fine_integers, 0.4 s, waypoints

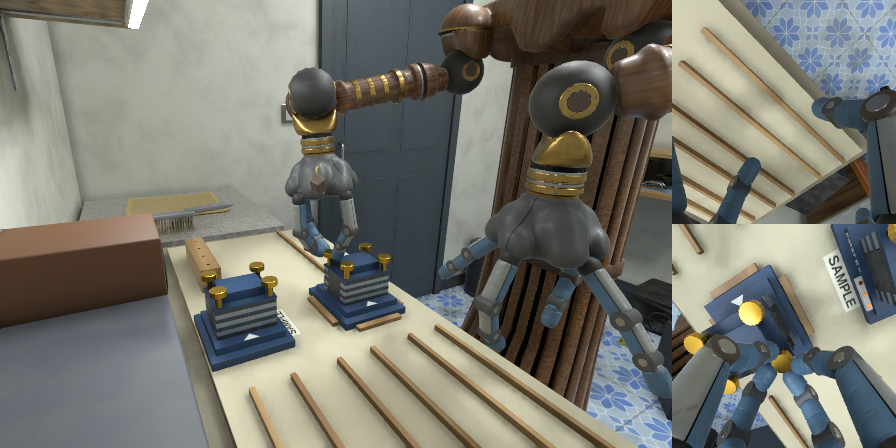R 664 81 125, -9 8 -99, 32 -94 -11, 18, tips 0 -22 179, 13 12 174, -5 17 176, -19 -6 177. L 531 409 115, 0 0 -100, -100 -6 0, 88, tips 0 54 179, 146 0 158, 0 -54 179, -146 0 157. Camera 951 688 391, -42 -85 -31, -90 44 2
66383,8090,12471,-30037,-4989,1127,1845,0,-2154,17865,1275,1165,17407,-493,1651,17586,-1935,-574,17732,53076,40874,11454,22825,-21540,54,8831,0,5392,17861,14586,5,15751,18,-5400,17863,-14570,6,15724

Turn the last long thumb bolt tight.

66271,8236,12761,-29867,-6004,1101,2163,0,-2353,17884,1469,1230,17410,-578,1890,17627,-2141,-528,17753,53056,40901,11460,22833,-21540,48,8812,0,5458,17856,14642,6,15708,18,-5365,17884,-14555,6,15793
